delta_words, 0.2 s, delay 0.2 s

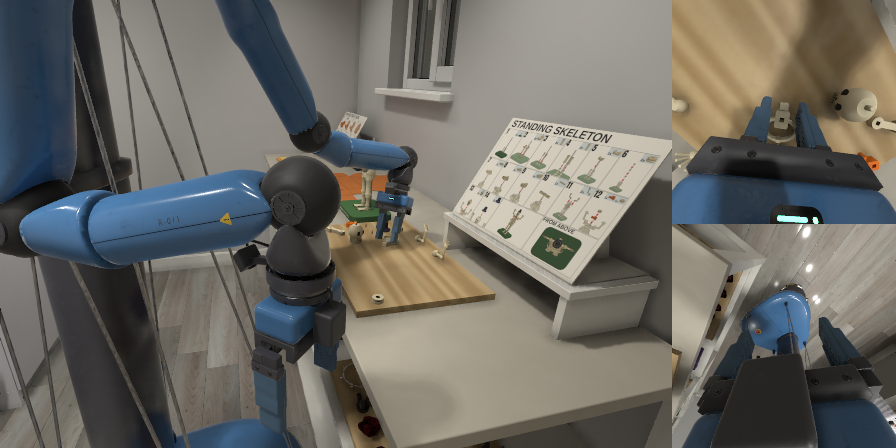R -33 327 349, -1 100 0, -49 0 -87, 94. L 153 420 1024, -20 94 -29, -83 0 56, 36. Base. Camera 466, 1 35 94, 100 -2 0

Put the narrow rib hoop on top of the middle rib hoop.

R right 0 L left 2 down 11 near 3 tipaway 0 B500500500
